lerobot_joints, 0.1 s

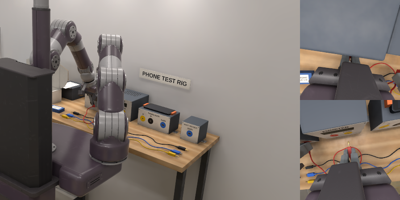R joints -42 38 4 90 -30 33 64, 489 116 75, 41 0 -91, 1 -100 0, 11. L joints 13 31 8 103 18 17 -29, 534 275 50, 38 -1 -92, 0 -100 1, 11. Torso joints 636. Base. Camera -783 -816 657, 82 48 -31, 53 -84 9
{"right_j1.pos": -41.7, "right_j2.pos": 37.9, "right_j3.pos": 3.8, "right_j4.pos": 89.8, "right_j5.pos": -29.6, "right_j6.pos": 33.2, "right_j7.pos": 63.7, "right_grip.pos": 12, "left_j1.pos": 12.5, "left_j2.pos": 30.5, "left_j3.pos": 8.4, "left_j4.pos": 103.2, "left_j5.pos": 17.9, "left_j6.pos": 17.0, "left_j7.pos": -28.9, "left_grip.pos": 12, "t1.pos": 636.3, "forward.pos": 0.0, "left.pos": 0.0, "turn_left.pos": 0.0}

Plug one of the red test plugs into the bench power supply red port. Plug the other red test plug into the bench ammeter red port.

{"right_j1.pos": -41.6, "right_j2.pos": 38.0, "right_j3.pos": 3.7, "right_j4.pos": 89.7, "right_j5.pos": -29.4, "right_j6.pos": 33.2, "right_j7.pos": 63.5, "right_grip.pos": 0, "left_j1.pos": 12.6, "left_j2.pos": 29.7, "left_j3.pos": 9.5, "left_j4.pos": 103.5, "left_j5.pos": 21.6, "left_j6.pos": 14.8, "left_j7.pos": -32.7, "left_grip.pos": 0, "t1.pos": 636.2, "forward.pos": 0.1, "left.pos": 0.0, "turn_left.pos": 0.0}
